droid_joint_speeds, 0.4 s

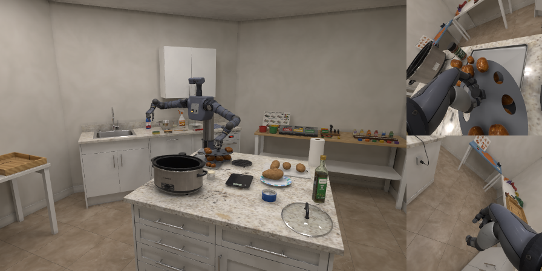R joints 64 69 -53 117 69 -72 30, 520 -290 288, 0 -1 -100, 97 26 0, 22, tips 15 21 124, 15 73 126, 7 43 74, -10 40 66, -21 39 59. L joints -20 65 29 77 93 -66 -51, 408 617 127, -1 0 -100, -93 37 0, 20, tips 14 -29 124, 23 -65 125, 7 -64 125, -10 -43 56, -22 -41 51. Torso joints 866. Base. Camera 1972 1981 715, -69 -69 -22, -71 71 0

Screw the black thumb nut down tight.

[0.00, 0.00, 0.00, 0.00, 0.00, 0.00, 0.00, 0.77, 0.000, 0.000, 0.000, 0.000, 0.000, 0.000, 0.000, 0.000, 0.000, 0.000, 0.000, 0.000, 0.000, 0.000, 0.000, -0.11, -0.06, 0.11, 0.13, -0.13, 0.11, 0.24, 0.82, -0.005, 0.079, 0.032, 0.005, -0.042, 0.013, 0.001, -0.032, 0.014, 0.000, 0.000, 0.000, 0.000, 0.000, 0.000, 0.000, 0.000, 0.000, 0.000]
